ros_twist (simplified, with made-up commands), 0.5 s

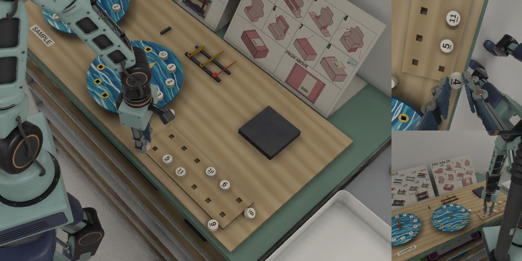R 312 65 94, -1 0 -100, -62 -79 1, 24. Base. Camera 187 -651 1192, 20 53 -83, 94 -35 0

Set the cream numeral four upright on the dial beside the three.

twist: {linear: {x: 0.025, y: 0.094, z: 0.041}, angular: {x: -0.01, y: 0.01, z: 1.68}}
gripper: {position: 0.000}
cmd_vel: {linear: {x: 0.000, y: 0.000}, angular: {z: 0.000}}
